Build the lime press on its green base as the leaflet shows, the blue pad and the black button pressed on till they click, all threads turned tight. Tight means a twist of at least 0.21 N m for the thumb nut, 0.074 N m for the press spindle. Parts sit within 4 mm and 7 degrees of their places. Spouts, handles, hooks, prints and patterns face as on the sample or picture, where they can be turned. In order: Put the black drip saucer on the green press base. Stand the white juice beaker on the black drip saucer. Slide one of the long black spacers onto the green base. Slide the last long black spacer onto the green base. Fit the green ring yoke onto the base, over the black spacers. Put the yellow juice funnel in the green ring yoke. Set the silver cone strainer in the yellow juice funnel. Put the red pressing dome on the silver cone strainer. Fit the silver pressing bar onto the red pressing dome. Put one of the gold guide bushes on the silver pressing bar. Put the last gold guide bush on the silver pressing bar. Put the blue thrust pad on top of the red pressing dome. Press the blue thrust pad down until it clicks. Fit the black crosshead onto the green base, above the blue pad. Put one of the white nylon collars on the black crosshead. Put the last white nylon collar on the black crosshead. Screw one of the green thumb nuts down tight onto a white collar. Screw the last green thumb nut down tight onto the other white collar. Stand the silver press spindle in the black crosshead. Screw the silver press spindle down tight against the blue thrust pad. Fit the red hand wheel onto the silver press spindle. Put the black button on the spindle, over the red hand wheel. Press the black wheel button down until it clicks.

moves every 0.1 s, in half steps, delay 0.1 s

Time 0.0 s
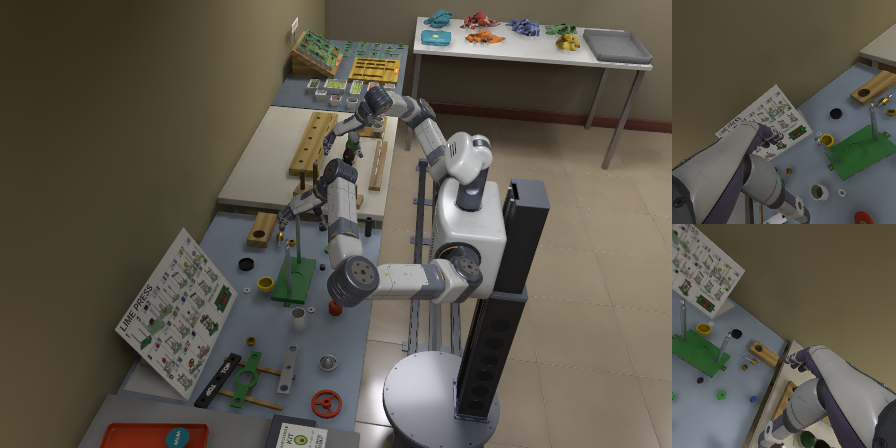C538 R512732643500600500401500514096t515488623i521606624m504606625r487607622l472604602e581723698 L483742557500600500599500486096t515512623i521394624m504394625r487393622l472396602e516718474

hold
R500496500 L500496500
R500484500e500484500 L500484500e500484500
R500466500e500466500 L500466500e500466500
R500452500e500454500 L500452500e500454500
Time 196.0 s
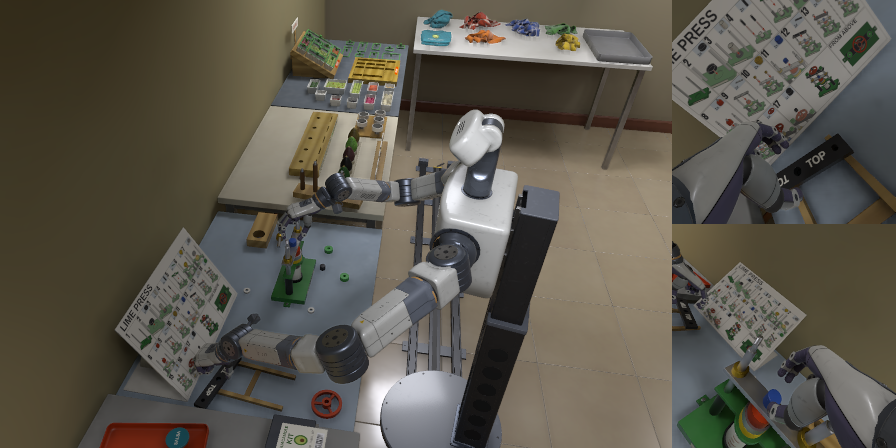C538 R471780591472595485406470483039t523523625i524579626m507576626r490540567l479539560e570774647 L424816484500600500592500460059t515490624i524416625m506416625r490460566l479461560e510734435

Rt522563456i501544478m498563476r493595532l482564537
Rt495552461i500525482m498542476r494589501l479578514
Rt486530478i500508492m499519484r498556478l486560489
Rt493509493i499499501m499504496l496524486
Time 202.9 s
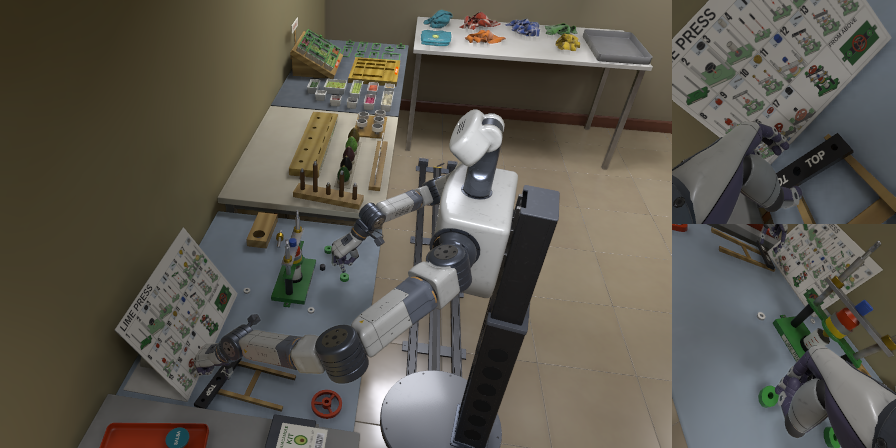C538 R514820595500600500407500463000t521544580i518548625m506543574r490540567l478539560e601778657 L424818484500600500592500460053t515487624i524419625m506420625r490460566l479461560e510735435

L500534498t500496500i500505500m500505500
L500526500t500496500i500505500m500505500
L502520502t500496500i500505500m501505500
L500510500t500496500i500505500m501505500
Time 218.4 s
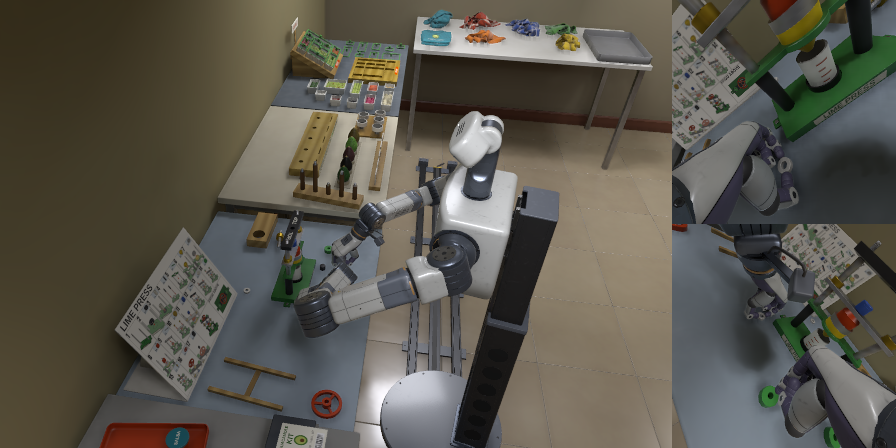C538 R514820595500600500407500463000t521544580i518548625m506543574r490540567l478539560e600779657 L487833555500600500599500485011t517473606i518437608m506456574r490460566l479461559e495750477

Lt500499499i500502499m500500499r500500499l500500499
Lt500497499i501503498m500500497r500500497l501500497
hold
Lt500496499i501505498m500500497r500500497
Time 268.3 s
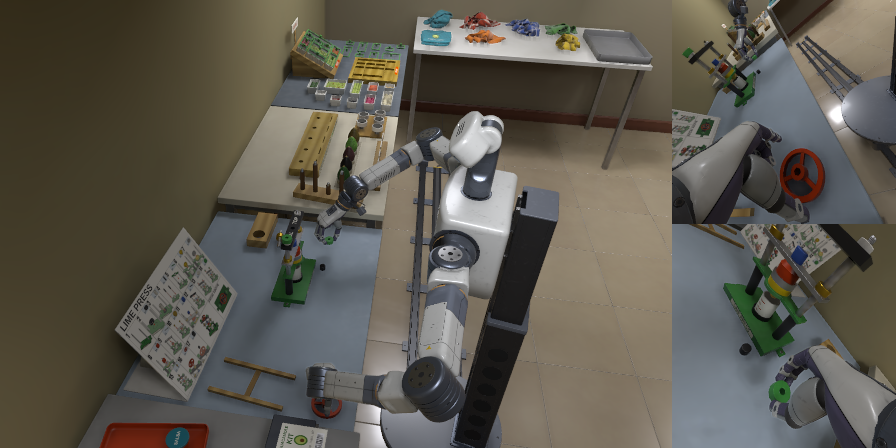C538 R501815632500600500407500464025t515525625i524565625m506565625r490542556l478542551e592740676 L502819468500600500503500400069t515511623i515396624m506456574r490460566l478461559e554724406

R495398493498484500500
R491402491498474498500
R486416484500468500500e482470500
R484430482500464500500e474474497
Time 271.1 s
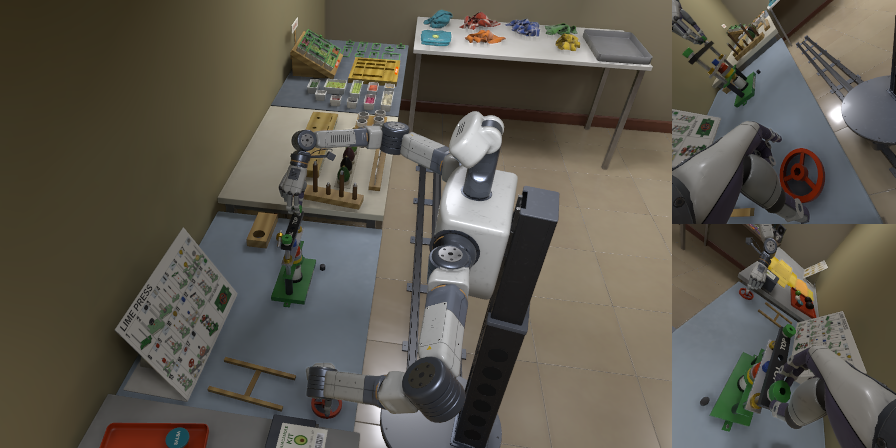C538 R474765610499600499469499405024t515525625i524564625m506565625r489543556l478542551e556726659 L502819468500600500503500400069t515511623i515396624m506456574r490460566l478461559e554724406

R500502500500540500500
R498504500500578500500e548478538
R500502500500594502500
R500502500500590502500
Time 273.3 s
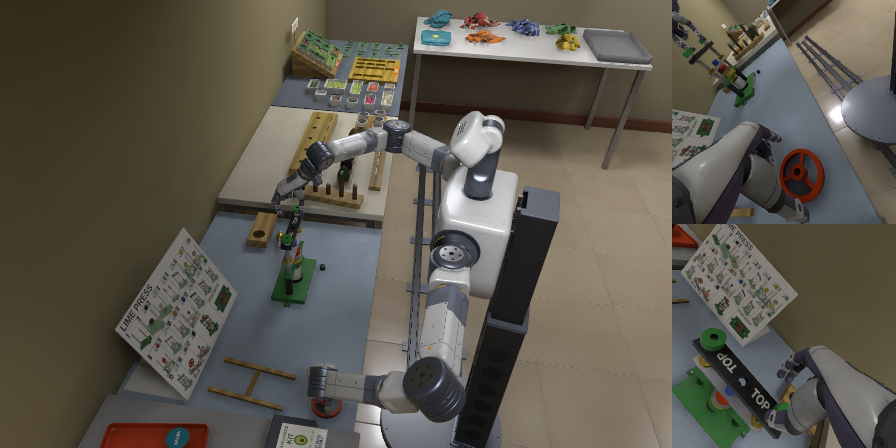C538 R467765604500600500401500487050t517510625i524575626m506575625r490542558l478541552e556725659 L502819468500600500503500400069t515511623i515396624m506456574r490460566l478461559e554724406

R485504540500486500500t496504499r500500504l500500503
R504504549500486500500t491503500r500500502l500500502
R527508542500486500500t489498500r500500502
R545510524500484498500t490492501
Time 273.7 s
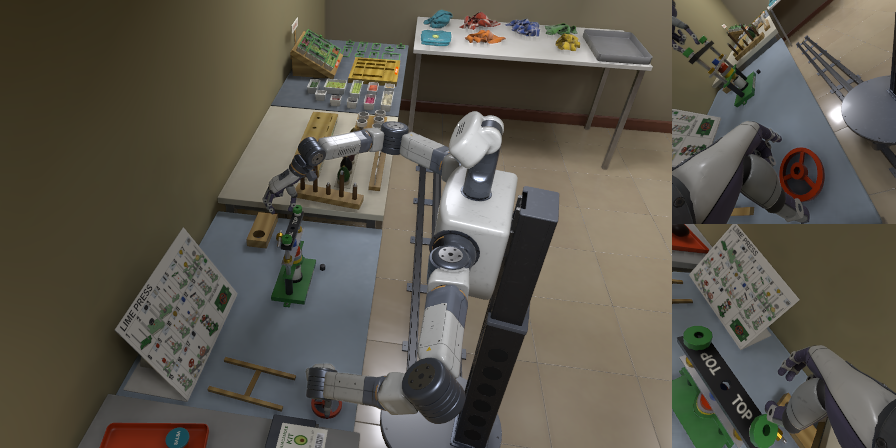C538 R462764609499600500403499477040t520523623i524578625m506578625r490541563l478540557e556725659 L502819468500600500503500400069t515511623i515396624m506456574r490460566l478461559e554724406

R551508494500484498500t496489501r500500502l501500501e531500524
R542504471500484500500t500490501r500499501
R520500456500486500500t502494501
R496502451500486500500t504497501r500499501l500499501
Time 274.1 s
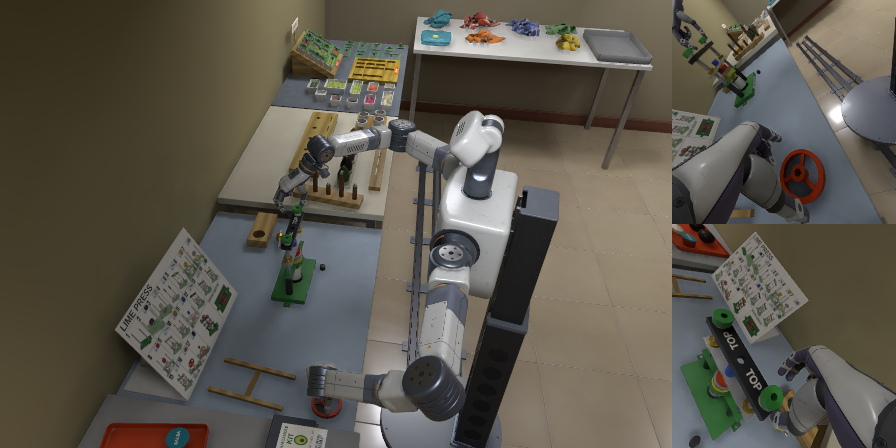C538 R471766610500600500406500467049t509513624i524578625m506578625r490541565l478540559e562726664 L502818468500600500503500400069t515511623i515396624m506456574r490460566l478461559e554724406

R477502461500486500500t504500501
R463502477500486500500t505505500
R458502501500486500500t502508500
R461502523500486500500t499511500
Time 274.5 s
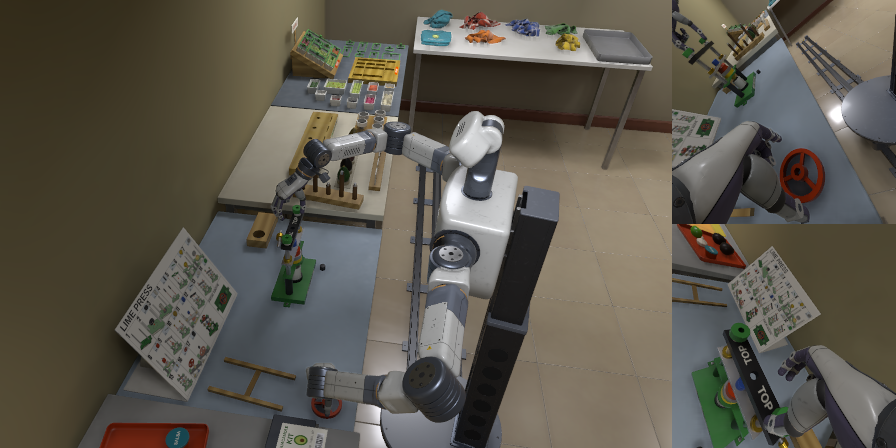C538 R468766602500600500410500457057t517505625i524578625m506578625r490540566l478539560e557727660 L502818468500600500503500400069t515511623i515396624m506456574r490460566l478461559e554724406

R479502542500486500500t494509500
R500504550500484500500t490505500
R525506543500484500500t490498500
R545506528502484500500t493492500
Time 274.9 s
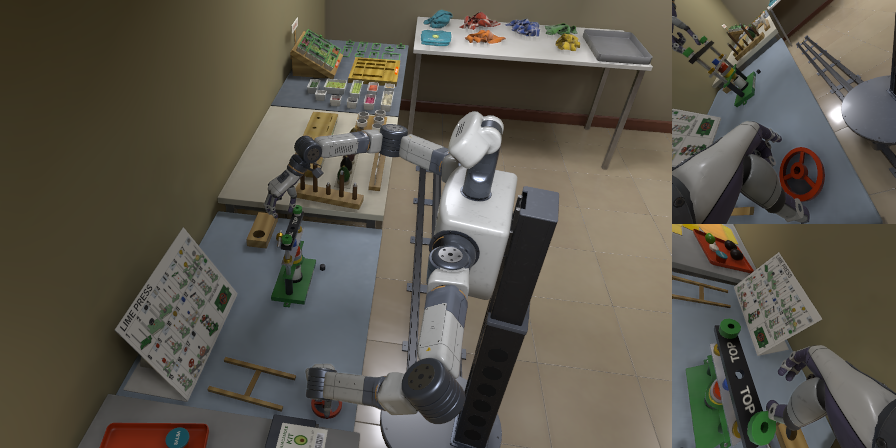C538 R463765605500600500414500449040t520523624i524578625m506578625r490540566l478539560e555728658 L502819467500600500503500400069t515511623i515396624m506456574r490460566l478461559e554724406

R550504500500486500500t498489501e529500524
R544502473500486500500t502489501
R524500457500486498500t506493500
R502502452500486498500t508498500
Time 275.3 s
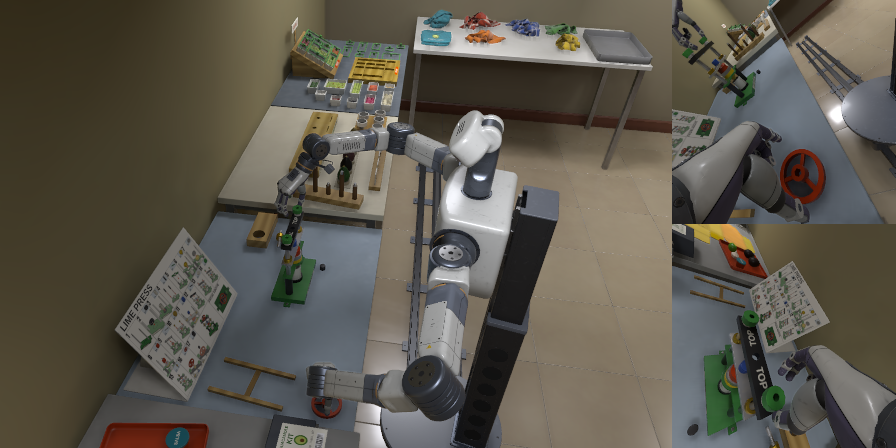C538 R472766608499600500421499439049t507514624i524578625m506578625r490540566l478539560e561728663 L502818468500600500503500400069t515511623i515396624m506456574r490460566l478461559e554724406

R479502459500486500500t507502500
R463502475500486500500t505507500
R458502499500486500500t501509500
R463502522500486500500t497508500
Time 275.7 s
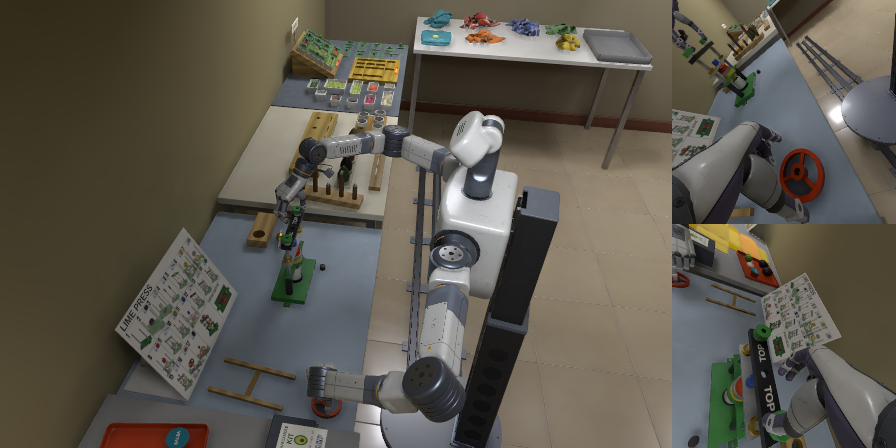C538 R469766600500600500427500431055t520508624i524578625m506578625r490540566l478539560e555729658 L502818468500600500503500400069t515511623i515396624m506456574r490460566l478461559e554724406

R479504542500486500500t492506500
R500504550500484500500t490500500
R525506543500484500500t491495501
R543506528500486500500t495489501
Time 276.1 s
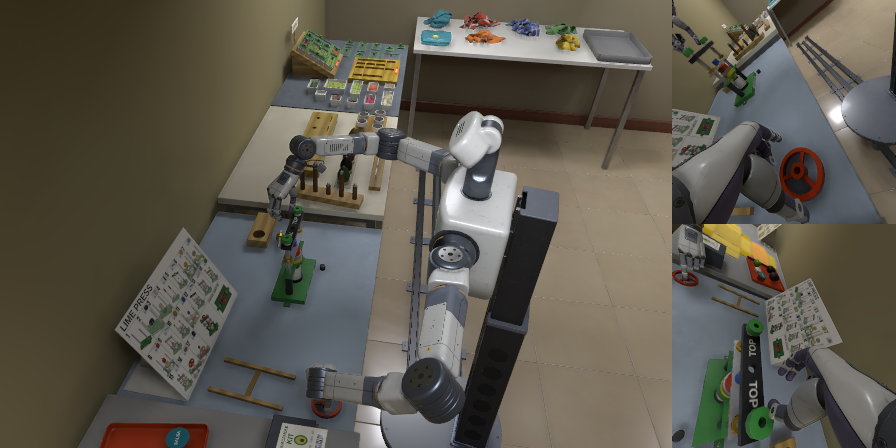C538 R465766604500600500435500424037t516526623i524578625m506578625r490540566l478539560e553730656 L502819468500600500503500400069t515511623i515396624m506456574r490460566l478461559e554724406

R550504502500486498500t500488501e527500524
R545502477500486498500t505490501
R527500459500486500500t507495501
R506502452500486500500t507500501
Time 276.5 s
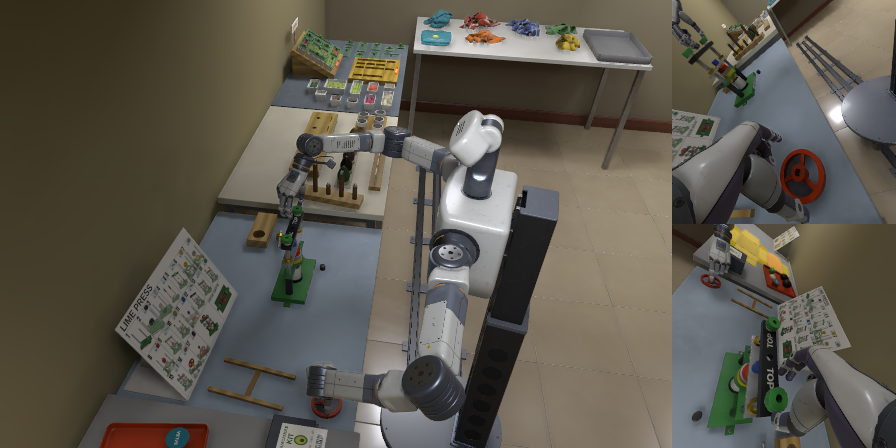C538 R473766607500600500443500418051t508511624i524578625m506578625r490540566l478539560e558730660 L502818468500600500503500400069t515511623i515396624m506456574r490460566l478461559e554724406

R483502460500484498500t506504501
R465502473500486498500t503508500
R458502497500486500500t499510500
R461502521500486502500t494509500
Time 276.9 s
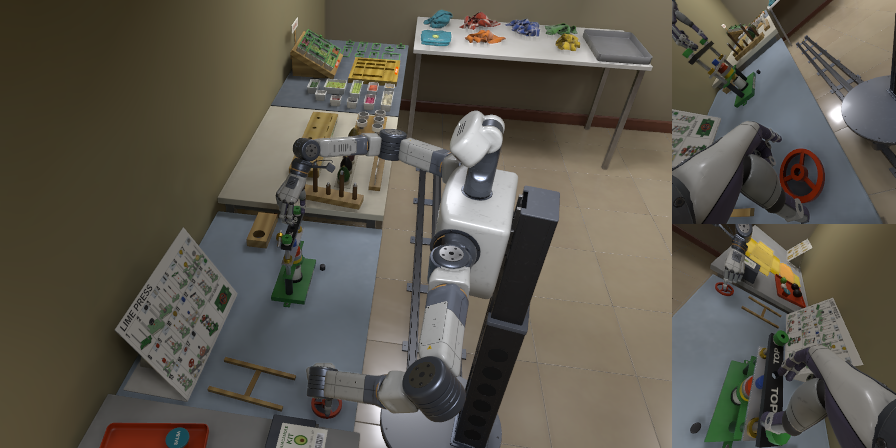C538 R472766598500600500452500412054t522508625i524578625m506578625r490540566l478539560e553731655 L502818468500600500503500400069t515511623i515396624m506456574r490460566l478461559e554724406

R475502541500484502500t491504500
R498504550500484500500t490498500
R526506552500486500500t493492500
R548504548500486498500t497489500
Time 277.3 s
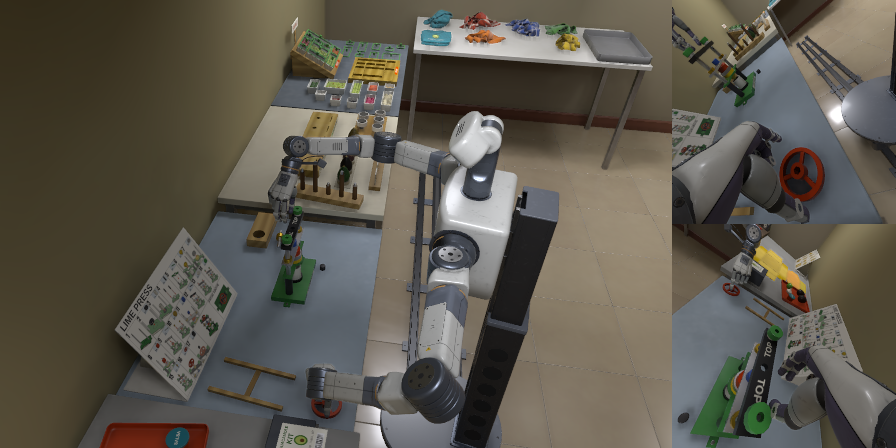C538 R466766602499600500461500408038t517525624i524578625m506578625r490540566l478539560e549731652 L502819468500600500503500400069t515511623i515396624m506456574r490460566l478461559e554724406

R546502534500490498500t502489501e534500532
R527500513t504493501
R506500501500498500500t503499501
Rt503502500
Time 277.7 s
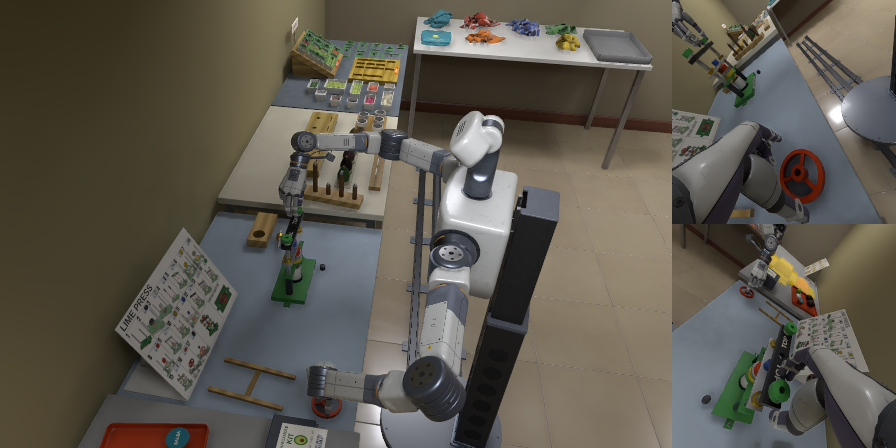C538 R475766610500600500468500405049t512513624i524578625m506578625r490540566l478539560e555731658 L502818468500600500503500400069t515511623i515396624m506456574r490460566l478461559e554724406

hold
R500500502
hold
Rt500507500i500493500m500493500
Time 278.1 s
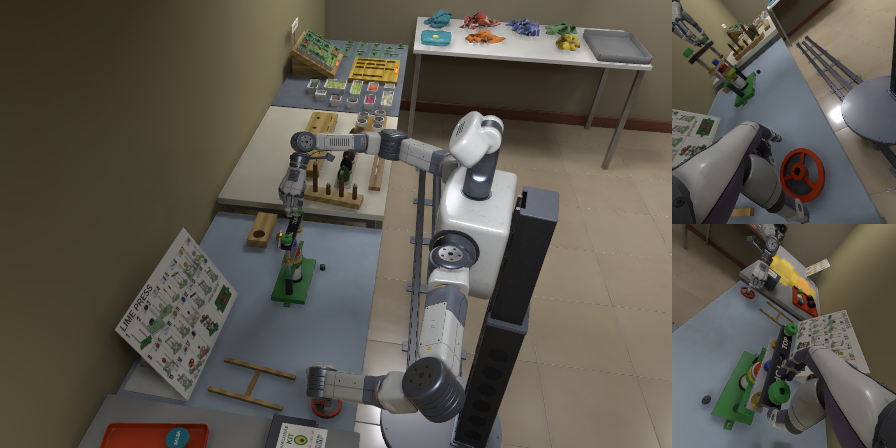C538 R474767610500600500469500405047t515515624i524578625m506578625r490540566l478539560e555731658 L502819468500600500503500400069t515511623i515396624m506456574r490460566l478461559e554724406

Rt500512500i500488500m500488500
R498498500t500512500i500487500m500488500
R500500500t500511500i500489500m500489500
Rt500498500m500495500
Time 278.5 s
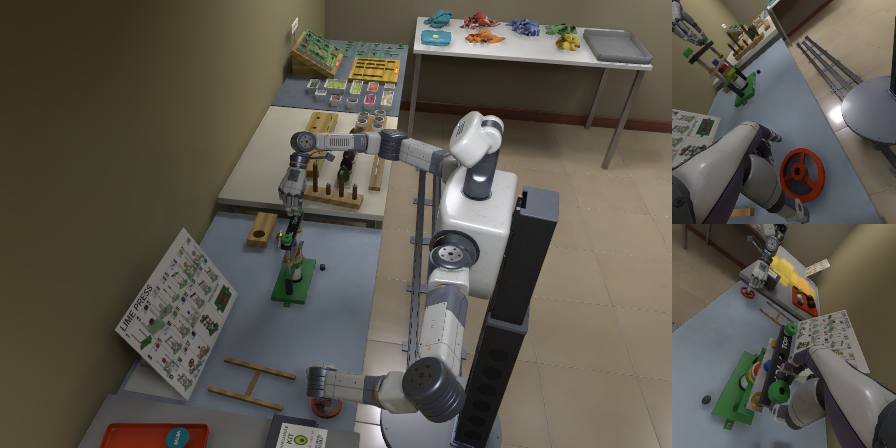C538 R474767610500600500469500405031t515523624i524569626m506569625r490540566l478539560e555731658 L502819468500600500503500400069t515511623i515396624m506456574r490460566l478461559e554724406

Rt501507498i499496498m500497498r500500499
Rt502521493i498491496m500492495r500500497l501501498
Rt504533488i497487495m500488494
Rt504533487i497485495m500487494r500500497l501501497
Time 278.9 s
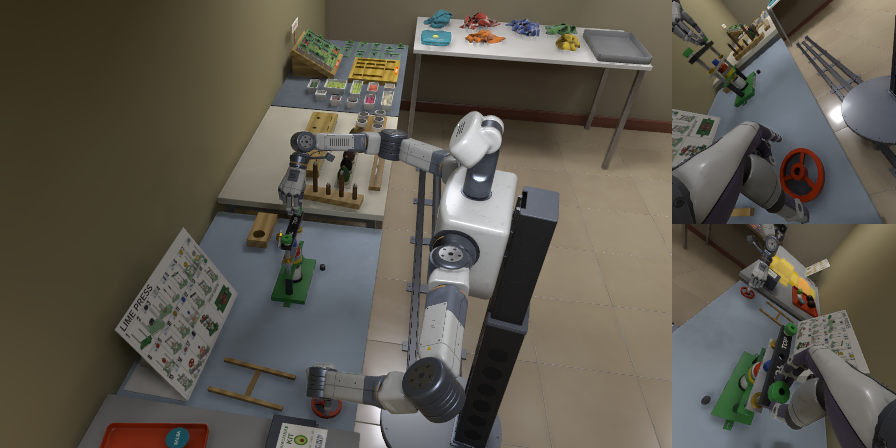C538 R474767610500600500469500405025t515524624i524564625m506565625r490540565l478539559e555731657 L502819468500600500503500400069t515511623i515396624m506456574r490460566l478461559e554724406

R500500500500510500500t503532488i497484495m499485494r500500497
R500500500500548500500r500500497l501500498
R500500500500584500500r500500497l500500498
R500500500500596500500r500500497l500500498
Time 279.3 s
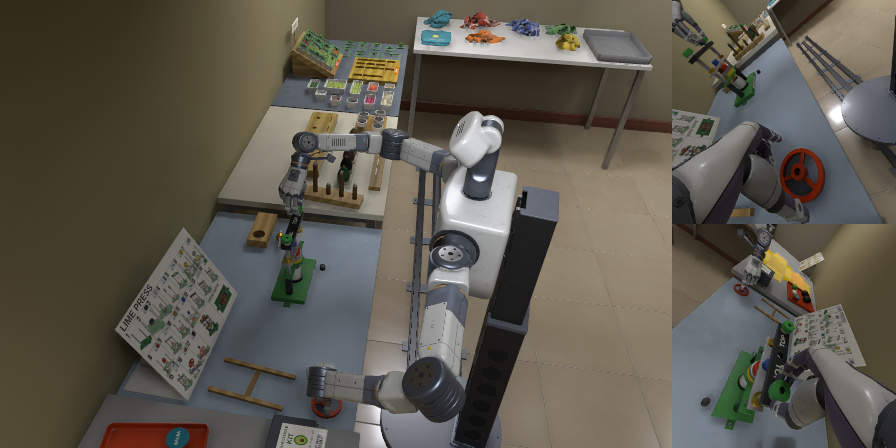C538 R474767610500600500456500410023t515526624i524565625m505564625r490540562l479540556e557731660 L502819468500600500503500400069t515511623i515396624m506456574r490460566l478461559e554724406

R500500500500596500500
R498500500500586500500i498483494r500501497l500501498e516472514
R498500500500574500500
R500500500500566500500
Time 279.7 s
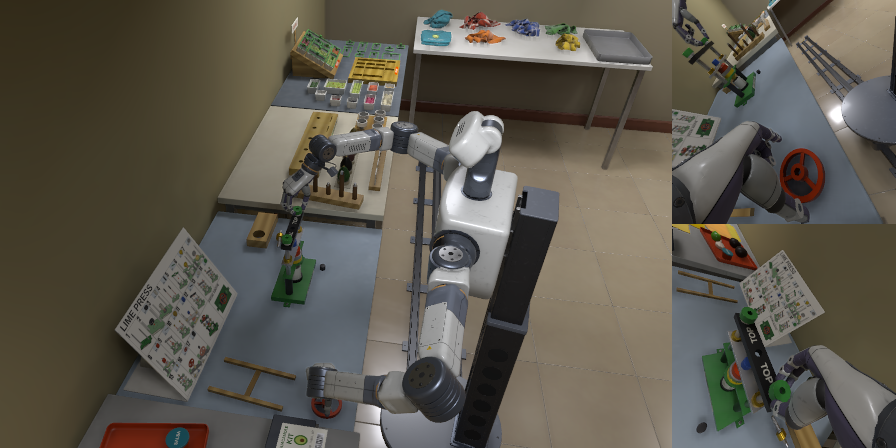C538 R474767610500600500410500456023t514526624i524565625m505564625r490540559l478540554e564728665 L502818468500600500503500400069t515511623i515396624m506456574r490460566l478461559e554724406

R500500500500562500500r500501499l500501498
R500500500500562500500
R500500500500564500500
R500500500500564500500r500501499
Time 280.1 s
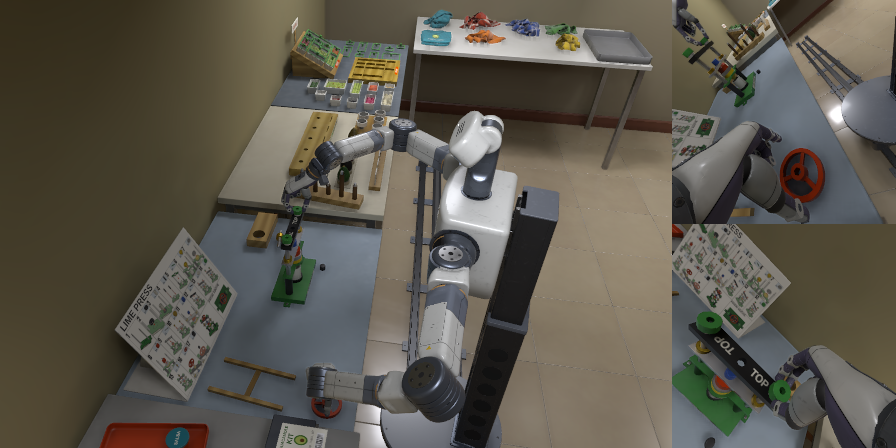C538 R474767610500600500400500501023t514526624i524564625m505565625r490541557l478542551e562726664 L502819468500600500503500400069t515511623i515396624m506456574r490460566l478461559e554724406

R500500500500564500500e463488471
R500500500500562500500
R500500500500562498500
R500500500500562498500
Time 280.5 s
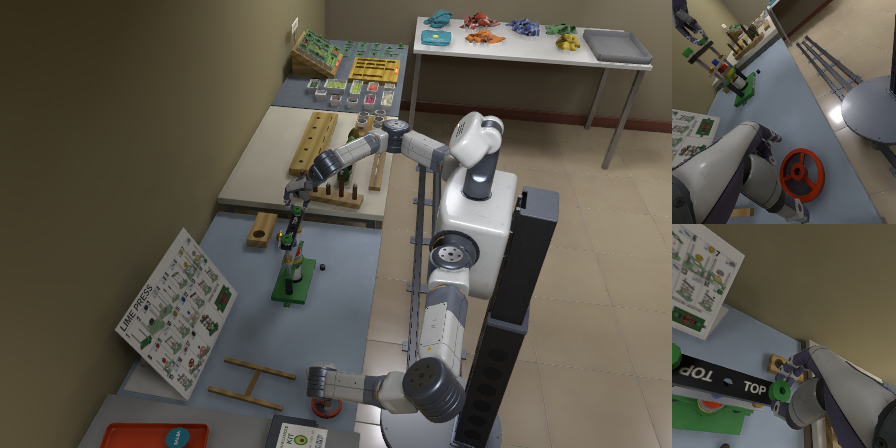C538 R474767610499600500411500546023t514527624i525564625m505565625r490542556l478542551e555724659 L502819468500600500503500400069t515511623i515396624m506456574r490460566l478461559e554724406

R500500500500562500500
R500500500500562500500
R500500500500562500500e463482457
R500500498500562500500e465458455 Le496498501
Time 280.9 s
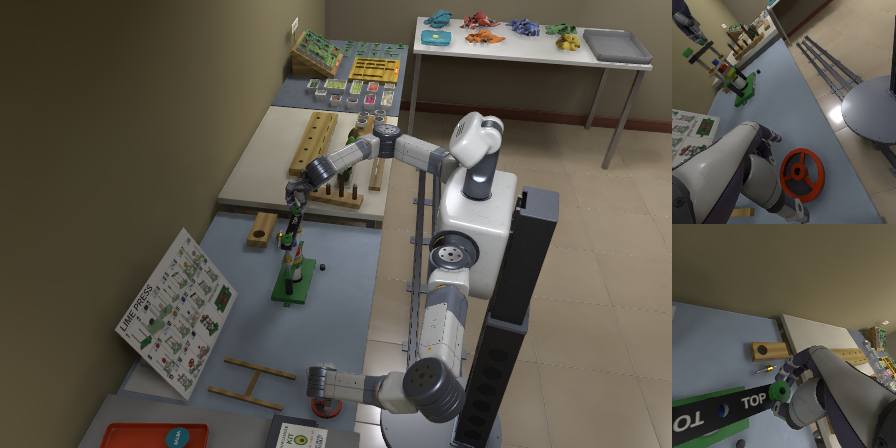C538 R474767610500600500440500580023t514526624i525564625m505565625r490542556l478542551e547725650 L502819468500600500503500400069t515511623i515396624m506456574r490460566l478461559e554724406

R500500498500562500500e469444456
R500500500500562498500e468448450
R500500500500562498500e474452450
R502500500500562500500t507531488r500501500e476452449
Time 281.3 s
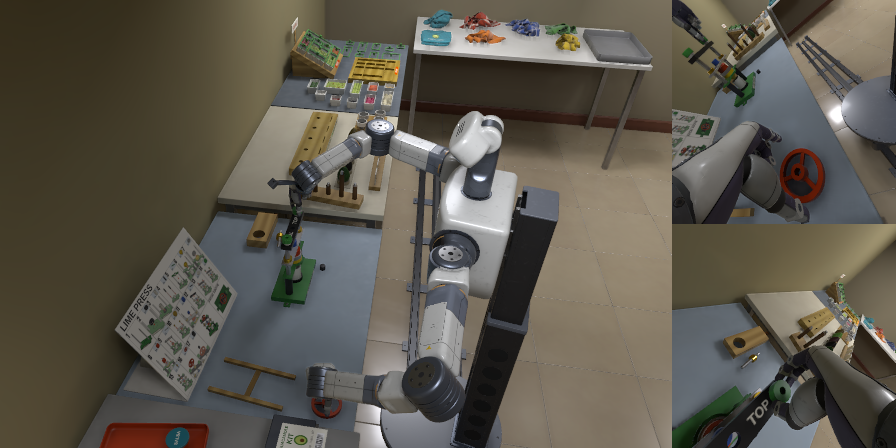C538 R474767610500600500476500597023t513527624i525564625m505565625r490542556l478542551e540715641 L502819468500600500503500400069t515511623i515396624m506456574r490460566l478461559e554724406

R502500500500562500500e480458449
R502500500500546500500e487470462
R502500498498522500500
R502500498498506500500
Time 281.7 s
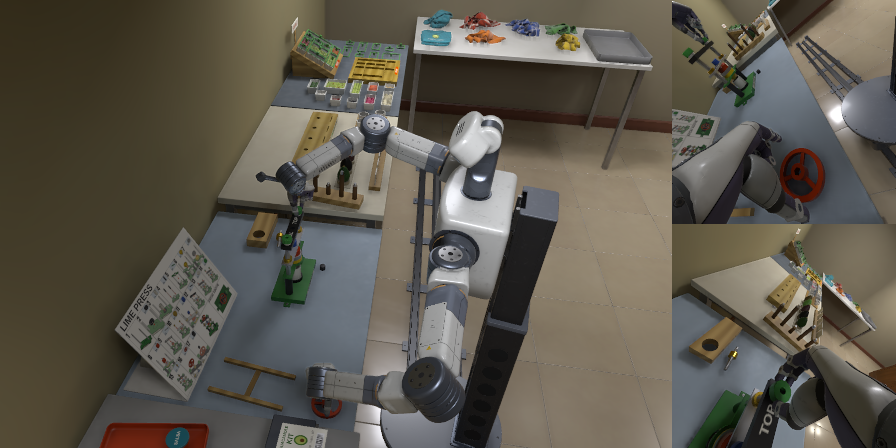C538 R474767610500600501522500598023t511527624i525564625m505565625r490543556l478542551e536707631 L502819468500600500503500400069t515511623i515396624m506456574r490460566l478461559e554724406

Rt510531488
Rt510530489
R502498498t505515496i498493498m500493497
Rt499500500i500501500m500500501e500492498
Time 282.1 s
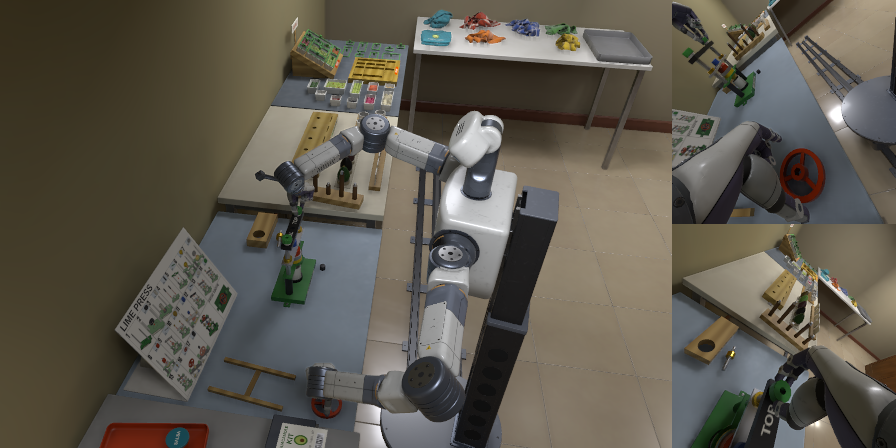C538 R474767610500600500525500597023t512527624i525564625m505565625r490543556l478542551e536706630 L502819468500600500503500400069t515511623i515396624m506456574r490460566l478461559e554724406

Rt500498500i500502500m500502500
Rt500496500i500504500m500504500e500488496
R500500498500472500500t502490500i500511500m500511499r500499502l500499502
R500500498500428500500t503491500i500512500r500497504l500499503e527470540
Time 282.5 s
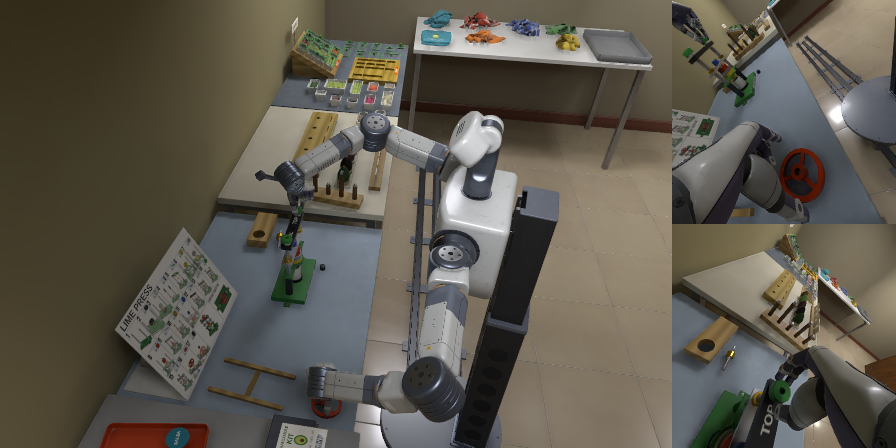C538 R474767610500600500525500597028t511524624i525567625m505568626r490543556l478542551e536705630 L502819468500600500503500400069t515511623i515396624m506456574r490460566l478461559e554724406

R502502500500400500500t503495500i499508500m501506500r500498506l501498506
R502500502500390500500i499502500r500499504l501499504
R502500502498390500500i499499500l500500503
R500500500498388500500r500500502l500500502
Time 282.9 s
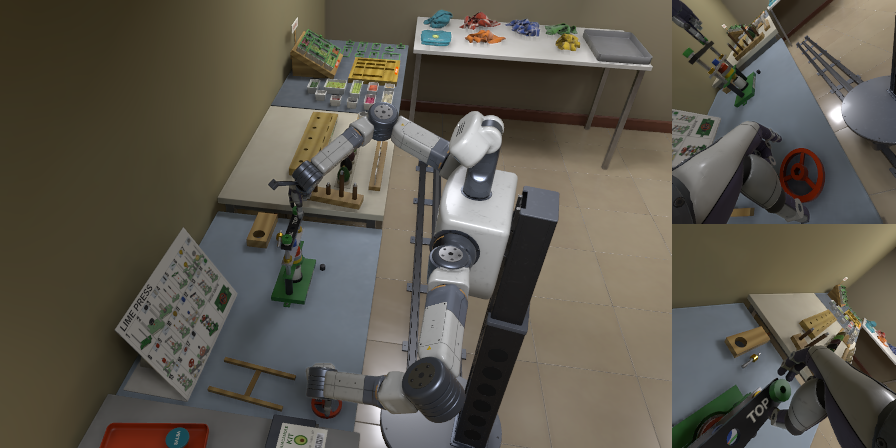C538 R474767610500600500463500593046t514516624i525577625m506577625r490540562l478540556e543700641 L502819468500600500503500400069t515511623i515396624m506456574r490460566l478461559e554724406

R500500500498390502500
R500500500500390502500r500500502e568514571
R500498500500396502500t501501500r500500502l500500501
R500498500498402500500r500500502
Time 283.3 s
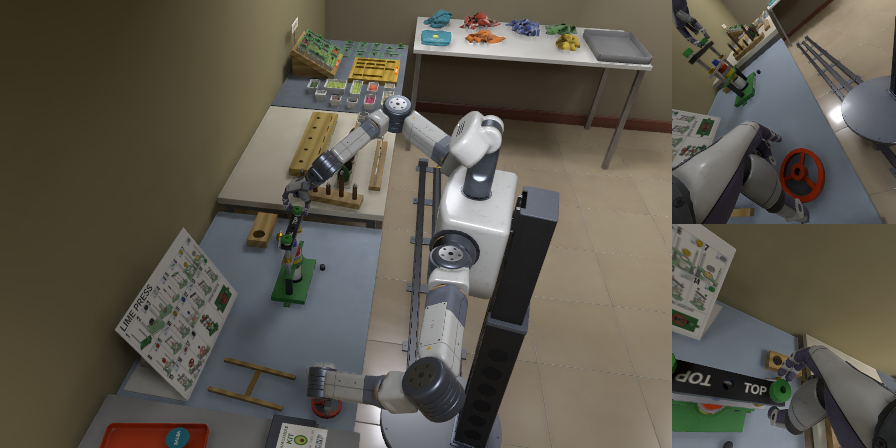C538 R474767610501600500412501547045t514516624i524576625m506577625r490540564l478540558e557702657 L502819468500600500503500400069t515511623i515396624m506456574r490460566l478461559e554724406

R498500502498416500500
R496500503498452502500l501499501e518512516
R496500501498484502500
hold
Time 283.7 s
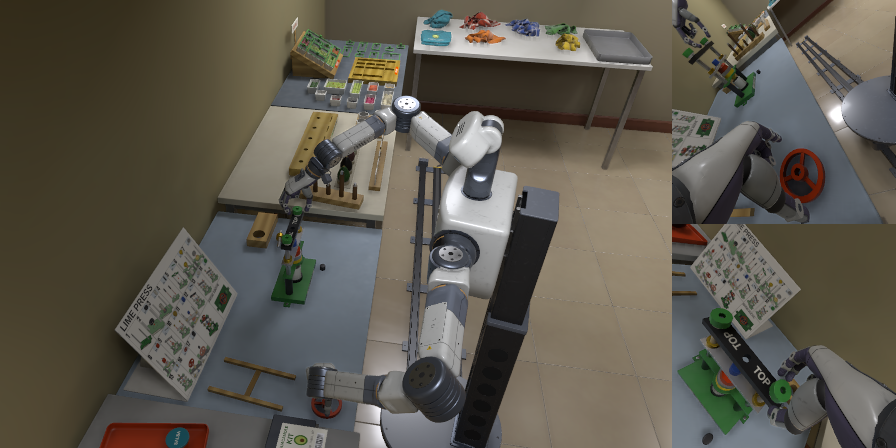C538 R474767610500600500402500482044t515517624i524576625m506577625r490540566l478539559e564705664 L502818468500600500503500400069t515511623i515396624m506456574r490460566l478461559e554724406

hold
R500498502t500507500i500493500m500493500
R500498502t500511500i500488500m500488500
R500500500t500511500i500488500m500488500
